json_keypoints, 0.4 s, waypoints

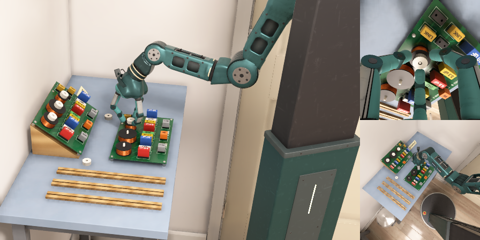R 318 367 51, 1 0 -100, -29 -96 0, 32, tips 0 -24 152, 23 13 153, -20 12 152. Base. Camera -1089 795 949, 79 -33 -52, -35 -93 7
{"arm": {"points": [317.3, 366.7, 170.9, 325.9, 392.0, 51.1, 310.8, 342.0, 50.8], "thumb": [0.0, -23.7, 151.9], "index": [22.7, 13.1, 153.1], "middle": [-20.2, 11.7, 151.5]}, "base": [0.0, 0.0, 0.000]}

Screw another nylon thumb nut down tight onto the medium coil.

{"arm": {"points": [316.6, 365.9, 173.7, 325.5, 392.6, 53.8, 309.5, 339.4, 53.6], "thumb": [0.0, -25.9, 151.9], "index": [22.2, 13.3, 153.1], "middle": [-22.5, 13.1, 151.9]}}
